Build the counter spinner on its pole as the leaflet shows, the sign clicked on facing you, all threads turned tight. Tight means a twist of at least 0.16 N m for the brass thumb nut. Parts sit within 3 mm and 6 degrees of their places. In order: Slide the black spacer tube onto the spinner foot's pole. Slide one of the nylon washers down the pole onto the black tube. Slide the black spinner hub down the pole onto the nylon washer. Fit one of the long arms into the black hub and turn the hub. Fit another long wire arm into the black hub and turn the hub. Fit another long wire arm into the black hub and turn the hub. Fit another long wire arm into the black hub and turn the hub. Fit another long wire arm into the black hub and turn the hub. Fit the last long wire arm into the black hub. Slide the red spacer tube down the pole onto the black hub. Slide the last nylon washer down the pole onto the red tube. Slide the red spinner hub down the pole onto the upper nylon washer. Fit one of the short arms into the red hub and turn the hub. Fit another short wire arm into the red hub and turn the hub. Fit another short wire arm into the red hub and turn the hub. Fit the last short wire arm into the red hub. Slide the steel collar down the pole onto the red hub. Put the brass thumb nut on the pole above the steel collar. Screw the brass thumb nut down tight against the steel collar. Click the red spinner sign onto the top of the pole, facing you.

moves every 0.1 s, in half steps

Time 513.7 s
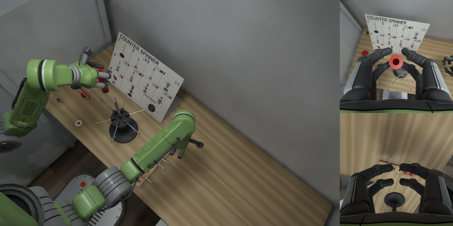C564 R528735321508600496461500408012t518486631i518514631m482514630r482486630e466683272 L452667367539574555583499444020t518518647i518482647m482481647r482518646e378675310

L534468475508520497500r500493498
L519482484505512498500m500508497
L506490491503506497500
L499496497
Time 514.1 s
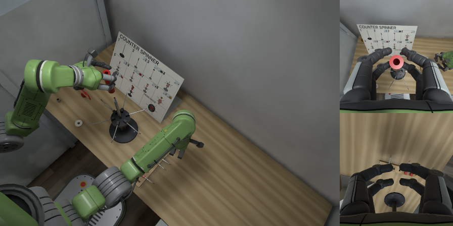C564 R528735321508600496461500408012t518486631i518514631m482514630r482486630e466683272 L458662363546571554577500436020t518518647i518482647m482482646r482519646e380674309

hold
Lr500492498
hold
hold
